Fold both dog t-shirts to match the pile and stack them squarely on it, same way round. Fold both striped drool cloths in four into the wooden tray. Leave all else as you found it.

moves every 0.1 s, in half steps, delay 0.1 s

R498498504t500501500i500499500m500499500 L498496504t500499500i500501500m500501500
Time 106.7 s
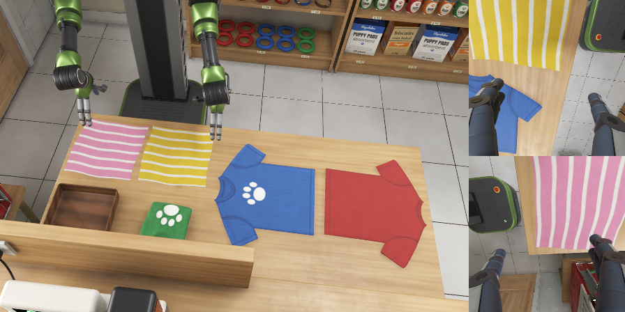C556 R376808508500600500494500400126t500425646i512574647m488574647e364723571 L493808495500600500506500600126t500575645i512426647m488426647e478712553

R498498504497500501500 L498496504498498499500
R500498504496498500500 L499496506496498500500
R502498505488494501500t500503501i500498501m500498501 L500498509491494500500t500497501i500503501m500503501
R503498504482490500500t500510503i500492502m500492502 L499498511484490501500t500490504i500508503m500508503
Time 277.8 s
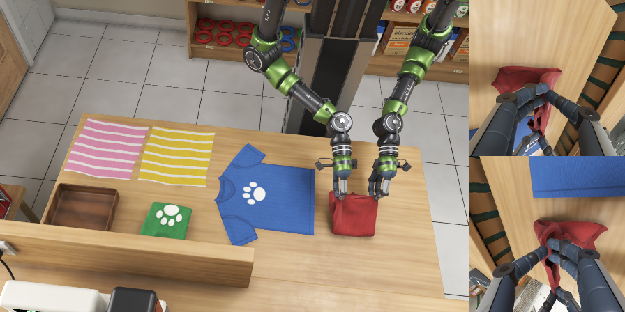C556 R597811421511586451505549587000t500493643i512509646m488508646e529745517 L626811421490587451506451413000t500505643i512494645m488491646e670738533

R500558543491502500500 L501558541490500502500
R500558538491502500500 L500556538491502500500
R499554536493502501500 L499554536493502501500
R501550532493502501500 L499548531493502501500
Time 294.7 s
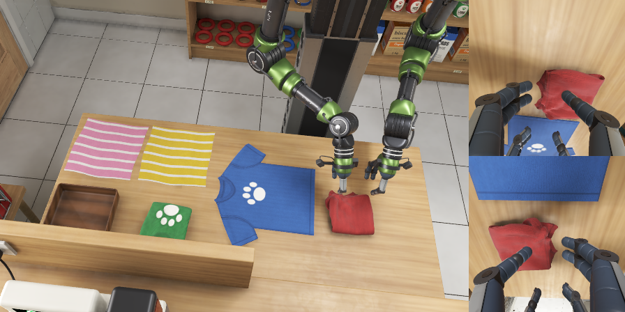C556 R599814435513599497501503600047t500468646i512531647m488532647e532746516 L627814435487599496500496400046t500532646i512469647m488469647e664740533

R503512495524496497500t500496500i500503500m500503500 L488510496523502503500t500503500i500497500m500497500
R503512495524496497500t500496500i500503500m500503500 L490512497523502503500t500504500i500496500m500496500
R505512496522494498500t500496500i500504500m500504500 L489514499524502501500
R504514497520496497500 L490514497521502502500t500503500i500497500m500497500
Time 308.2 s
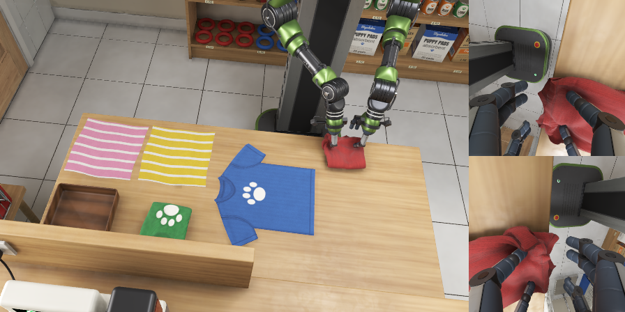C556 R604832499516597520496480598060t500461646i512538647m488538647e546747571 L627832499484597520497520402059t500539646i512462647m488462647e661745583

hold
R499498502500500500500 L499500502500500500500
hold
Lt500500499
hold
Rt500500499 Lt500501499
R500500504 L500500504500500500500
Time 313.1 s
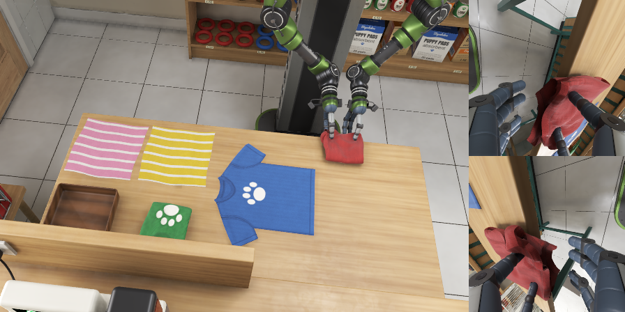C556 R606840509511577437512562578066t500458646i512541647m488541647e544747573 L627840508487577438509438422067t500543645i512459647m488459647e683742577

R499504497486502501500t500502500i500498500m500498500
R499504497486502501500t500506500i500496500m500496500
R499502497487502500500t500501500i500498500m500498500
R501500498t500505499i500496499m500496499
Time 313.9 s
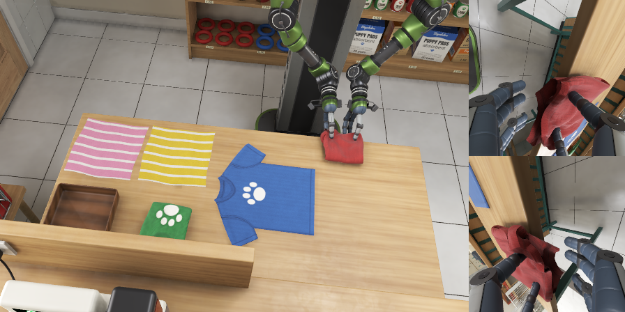C556 R606841508510570430513569571053t500465645i512535646m488535646e550746571 L627840508487577438509438422067t500543645i512459647m488459647e683742577

R498494495t500511498i500492499m500492499
R498494495t500501500i500499500m500499500
R498492495t500507499i500494499m500494499
R498492495t500502501i500498501m500498501
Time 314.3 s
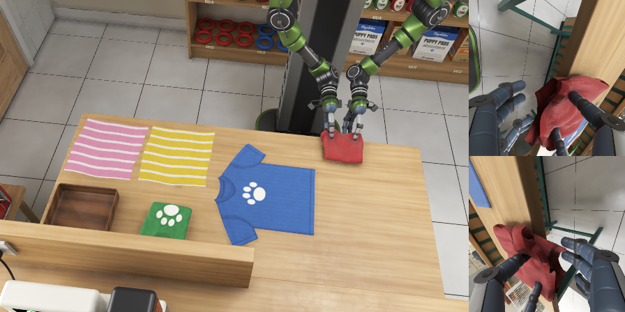C556 R606840507510570430513569571043t500470645i512530646m488530646e549746571 L627840508487577438509438422067t500543645i512459647m488459647e683742577

R497492494t500503500i500498500m500498500
R497492494t500510498i500492499m500492499
R497492494t500519494i500485496m500485496
R498492495t500520493i500483496m500483496
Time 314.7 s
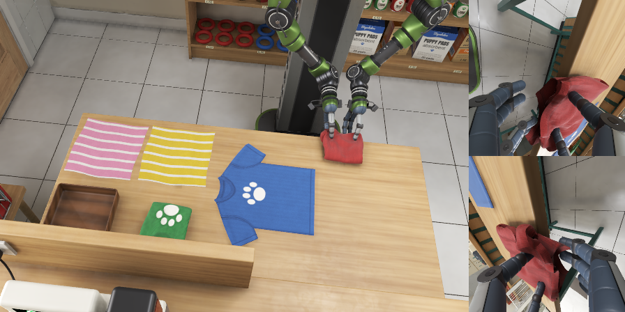C556 R606839506510570430513569571030t500477644i512525646m488525646e548747572 L627840508487577438509438422067t500543645i512459647m488459647e683742577

R498492495t500516494i500486496m500486496
R498492495t500511497i500490498m500490498
R497492496t500509498i500491498m500492498
R497492496m500493498
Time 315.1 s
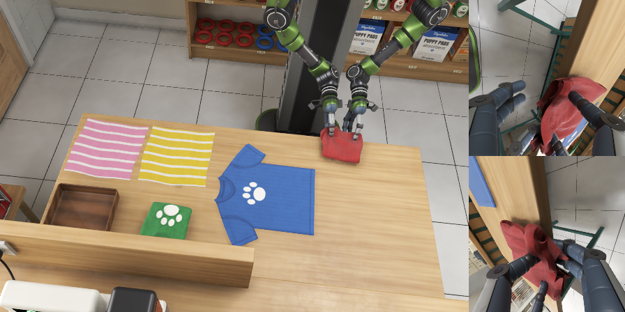C556 R605837505510570430513569571003t500492640i512512643m488511643e546747572 L627840508487577438509438422067t500543645i512459647m488459647e683742577

R497494496t500510497i500491498m500492498
R497494496t500510496i500490497m500491498
R499494497t500511496
R498494499t500511495i500489496m500490497
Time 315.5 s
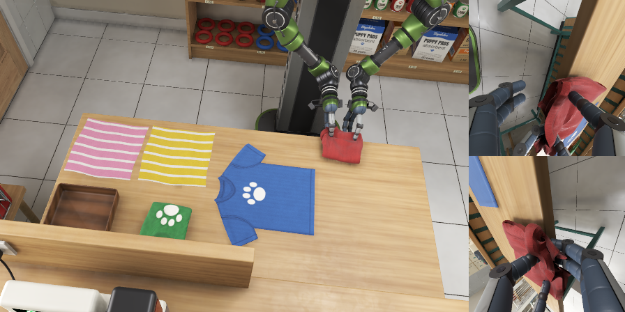C556 R605836504510570430513569571001t500492641i512511644m488510644e545747572 L627840508487577438509438422067t500543645i512459647m488459647e683742577

Rt500512495m500490496
R498496499i500488496m500489496
hold
R500498500t500513494
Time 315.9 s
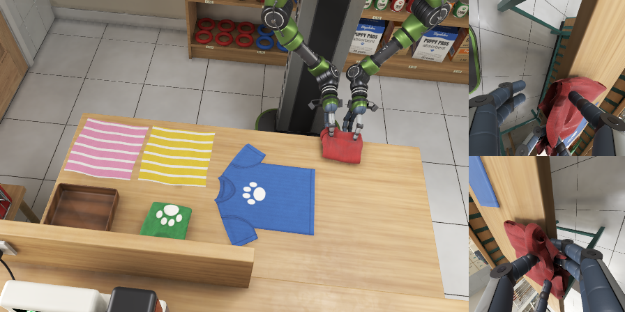C556 R605836504510570430513569571001t500492642i512511645m488510644e544747572 L627840508487577438509438422067t500543645i512459647m488459647e683742577

Ri500488495m500489496
hold
hold
Rm500488495
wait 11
L498502499496500500500
L499504497491500500500t500499500i500501500
L497506496484498501500t500495500i500503500m500503500
L498506495477496501500t500498500i500502500m500502500
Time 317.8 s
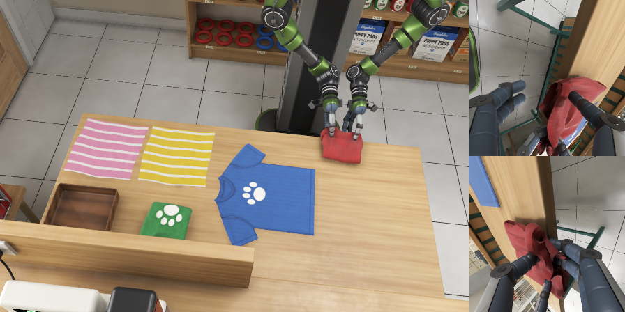C556 R605836504510570430513569571000t500492642i512510645m488509645e544747572 L627840507487576436509437423067t500543645i512459647m488459647e682742576

L499506493472494501500t500494499i500505499m500505499
L497506492470494500500t500499500i500501500m500500499
L497504492473496499500m500501500
L498502495479498500500t500499500i500500501
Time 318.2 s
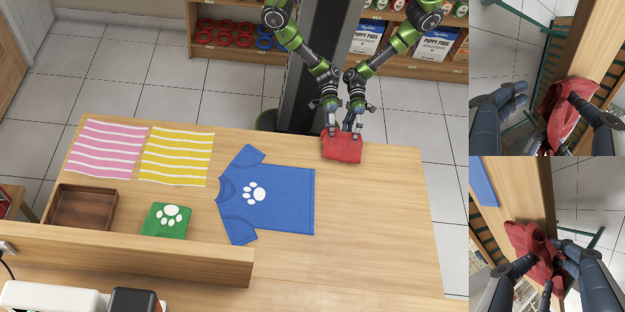C556 R605836504510570430513569571000t500492642i512510645m488509645e544747572 L627841506488567427511428432059t500538645i512463646m488462646e676744571

L498500495487498500500t500495500i500504500m500504500
L499498497t500497500i500503500m500503500
L499496497t500495500i500504500m500504500
L501494498500500500500t500489498i500508499m500509499
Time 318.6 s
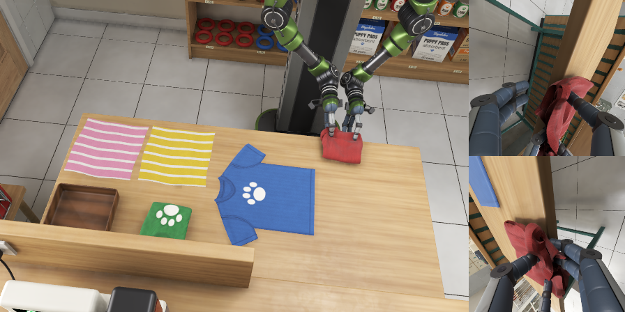C556 R605836504510570430513569571000t500492642i512510645m488509645e544747572 L626841505489560421512422439055t500536645i512464647m488464646e669745569

L502492496t500498500i500502500m500501500
L500492496503500499500t500492499i500507499m500506499
L500492496t500500501i500502500m500502500
L500492496503500499500t500495500i500504500m500504500
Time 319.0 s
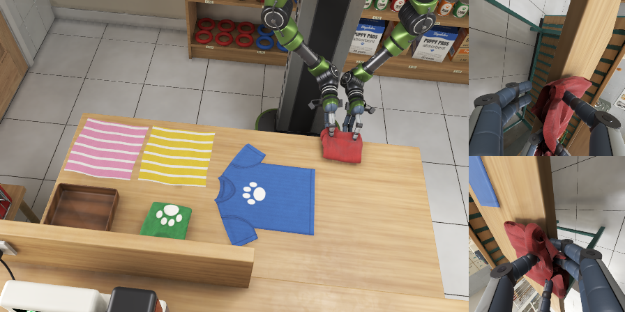C556 R605836504510570430513569571000t500492642i512510645m488509645e544747572 L627840504489560421512422439044t500530645i512469646m488469646e671745569

L500492496t500498501m500502501
L499490497504502500500t500497500m500501500
L500490496t500491498i500507499m500507499
L500490496t500495500i500504500m500505500
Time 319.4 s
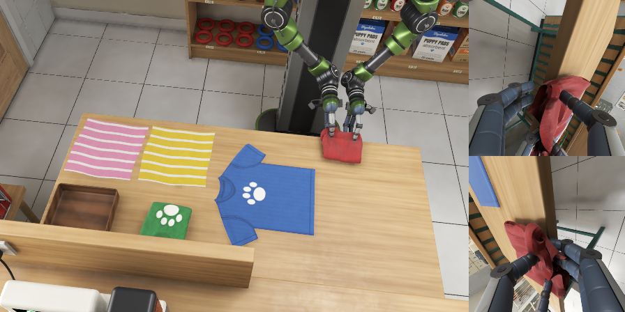C556 R605836504510570430513569571000t500492642i512510645m488509645e544747572 L627839504490561422511423438037t500527645i512473646m488472646e673745571

L500490496503500499500i500504501
L502490496504500500500t500498501i500503501m500503501
L501492498t500496500i500504500m500504500
L499492497t500496500i500506500m500505500
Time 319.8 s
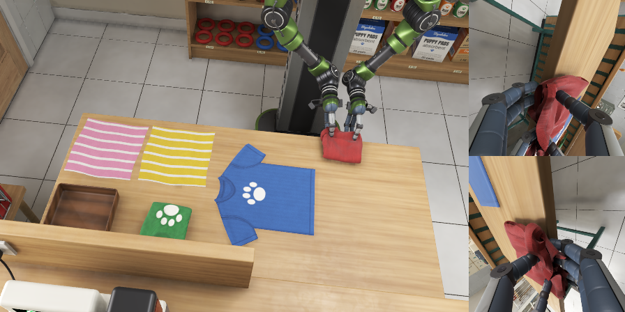C556 R605836504510570430513569571000t500492642i512510645m488509645e544747572 L627838503489563423511424436027t500521645i512478647m488477646e675744572

L499492497504502500500t500496500i500505500m500505500
L500492496t500496500i500505500m500505500
L502492496504502500500i500505500m500505500
L501492498506500501500t500496500i500505500m500505500
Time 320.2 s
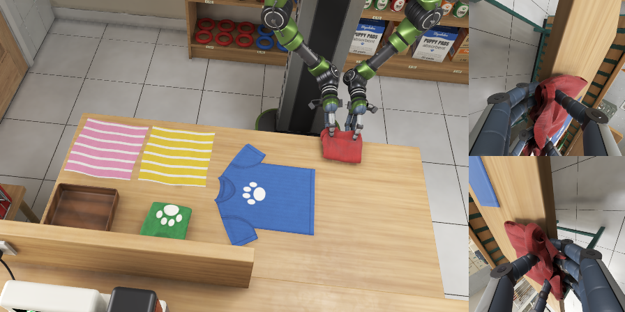C556 R605836504510570430513569571000t500492642i512510645m488509645e544747572 L627837502489565425511425434017t500517645i512483647m488483647e677744574

L500492500t500496499i500504499m500503499
L500492500506500501500t500487495i500510496m500509496
Lt500481491i500515494m500515494
Lt500484493i500512495m500512496
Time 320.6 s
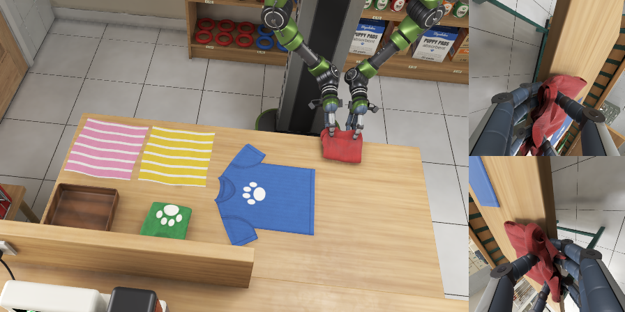C556 R605836504510570430513569571000t500492642i512510645m488509645e544747572 L627836502488567427511427432007t500512644i512489646m488487646e679743576

Lt500487494i500510496m500509497
Lt500485493i500511495m500510496
Lt500483492i500513495m500512495
Lt500483491i500513494
hold
Lm500512495
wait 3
R500498500 L500498500501500498500
R498494499502500501500 L500494500503500499500
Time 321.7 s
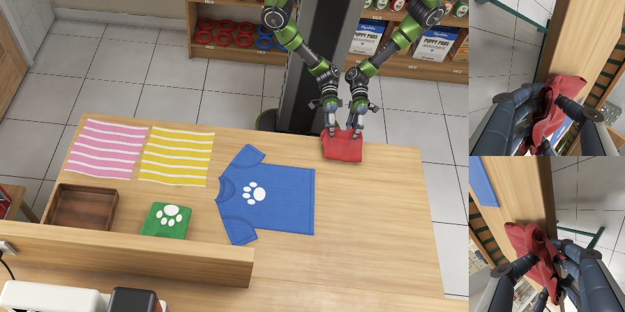C556 R605836504510570430513569571000t500492642i512510645m488509645e544747572 L627835502488568427511428431003t500510644i512490645m488490645e680743577

R499488497504500500500 L501488498505502498500
R498482495507498499500 L499482497507502499500
R499476493509498500500i500487495 L500476496510502498500
R496472491509498500500 L500472496512502499500
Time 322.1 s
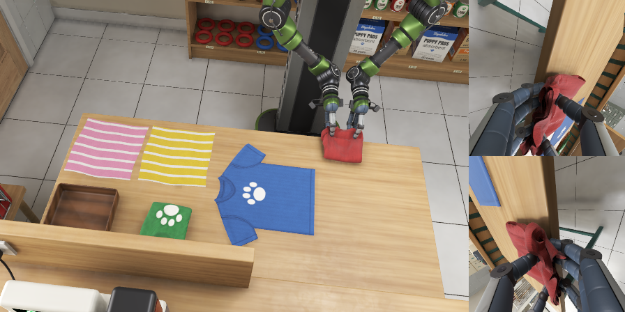C556 R605834503510572431512567573000t500492642i512510645m488509645e543747573 L627834501488570429510430429003t500510644i512490645m488490645e681742579

R497468489512498499500 L499466493513502500500
R498464487512496499500 L501464494515502501500
R498460487513496500500 L500460491516502499500
R499460486513496500500 L500460491516504499500
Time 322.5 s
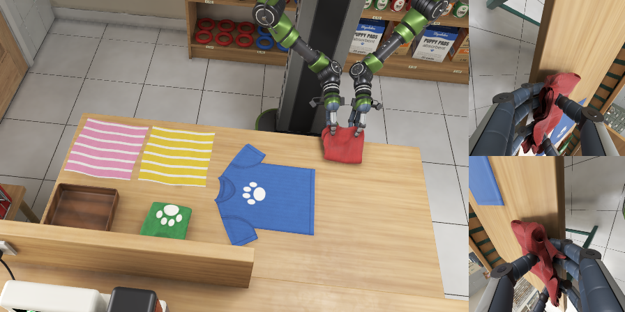C556 R605829502511576436511563577000t500492642i512510645m488509645e537746575 L627829500488575435510436424003t500510644i512490645m488490645e684740584

R499460486513496500500 L498460490516504499500
R497462485514496499500 L498462490516504499500
R497464485512496499500 L499462488515502501500
R498464483512498499500 L500462487513502500500
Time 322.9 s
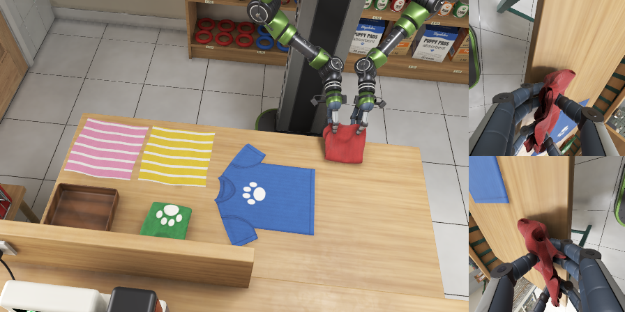C556 R605824499512581442510557582000t500492642i512510645m488509645e533746578 L627824499487581442508443418003t500510644i512490645m488490645e685738591

R497464480512498499500 L499462484513502500500
R498462478514496499500 L499462481513502500500
R497462476514496499500 L498462478515502501500
R496460473516496499500 L498460474516502499500
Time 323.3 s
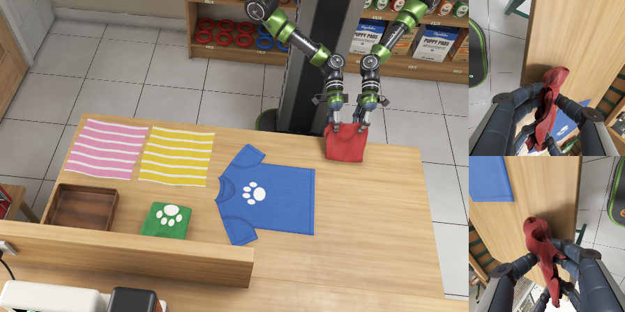C556 R605818496514585449508551586000t500492642i512510645m488509645e531745580 L627818497486585449507449414003t500510643i512490645m488490645e683737596

R497460471516496499500 L497460471516502499500
R498460470516496499500 L498458470516502499500
R498460470516496499500 L498458470516502499500
R496460469516496499500 L499458468516502499500
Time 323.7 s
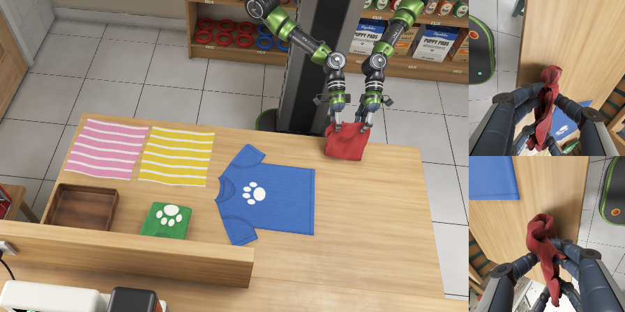C556 R604812492515589456507543590000t500493642i512510645m488509645e531745582 L627812493486589457507457410003t500510643i512490645m488490645e678737599

R496460469516496499500 L497458467516502499500
R496460469516496499500t500514494 L497460467516502499500
R498460470518496500500 L496460469515502501500i500514494
R498460470518496500500 L497462471516502499500
